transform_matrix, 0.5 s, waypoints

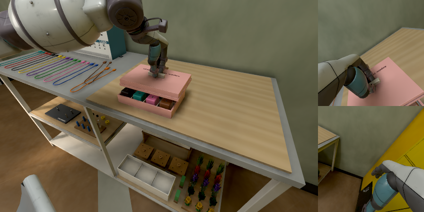R 635 -538 248, 0 0 -100, 100 0 0, 119, tips 21 -14 152, 30 130 154, 6 130 155. L 636 392 133, 3 2 -100, -97 -24 -3, 9, tips 22 -43 153, 30 -72 154, 6 -72 154. Base. Head 40 39. Camera 246 55 379, 59 50 -63, 64 -77 0
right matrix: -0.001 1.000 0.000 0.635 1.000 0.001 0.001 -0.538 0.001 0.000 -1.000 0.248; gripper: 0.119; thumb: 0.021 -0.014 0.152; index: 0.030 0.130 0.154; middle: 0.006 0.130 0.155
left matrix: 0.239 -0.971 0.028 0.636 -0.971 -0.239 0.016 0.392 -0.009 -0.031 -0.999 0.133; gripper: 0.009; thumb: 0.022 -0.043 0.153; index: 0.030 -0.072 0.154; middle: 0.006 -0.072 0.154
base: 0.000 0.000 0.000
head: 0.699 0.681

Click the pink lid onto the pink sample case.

right matrix: 0.000 1.000 0.000 0.635 1.000 0.000 0.000 -0.538 0.000 0.000 -1.000 0.248
left matrix: 0.228 -0.973 0.031 0.614 -0.974 -0.227 0.013 0.398 -0.005 -0.033 -0.999 0.110; gripper: 0.000; thumb: 0.024 -0.060 0.147; index: 0.030 -0.062 0.150; middle: 0.006 -0.066 0.151
head: 0.696 0.682
